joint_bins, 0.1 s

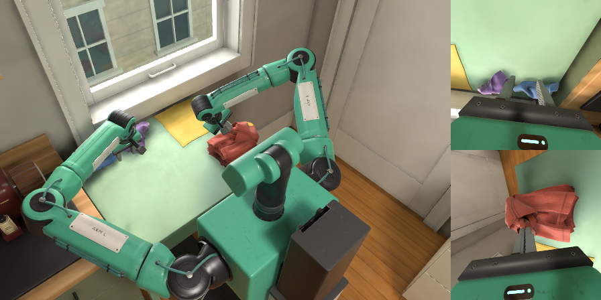R joints 119 36 -120 113 95 -105 68, 520 -278 915, -1 -59 -81, 0 81 -59, 1. L joints 105 30 -99 94 -91 80 -117, 659 111 917, 25 0 -97, 2 100 0, 46. Torso joints 488. Base. Camera -249 412 1912, 51 -44 -74, -65 -76 1

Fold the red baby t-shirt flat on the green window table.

125 123 127 127 127 127 132 0 128 128 128 128 128 128 128 107 128 128 128 128
